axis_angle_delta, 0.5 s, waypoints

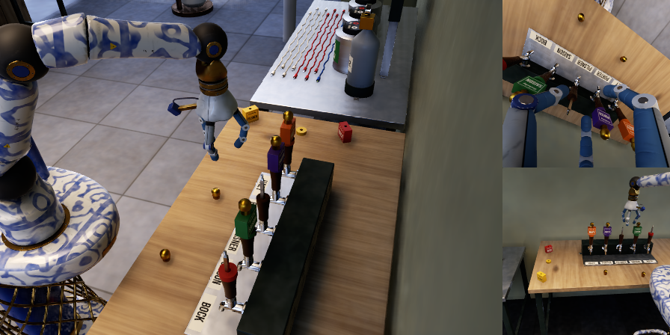R 476 233 354, 1 1 -100, -1 100 1, 59, tips 0 -38 147, 32 19 147, -33 19 147. Base. Camera 816 -451 941, -28 70 -66, 94 33 -4

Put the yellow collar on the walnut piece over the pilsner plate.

rotation: 0.16 0.96 0.23 0.6; gripper: 6.0; thumb: 0.0 0.0 0.0; index: -0.1 0.0 0.0; middle: 0.1 0.0 0.0
base: 0.1 1.5 0.0
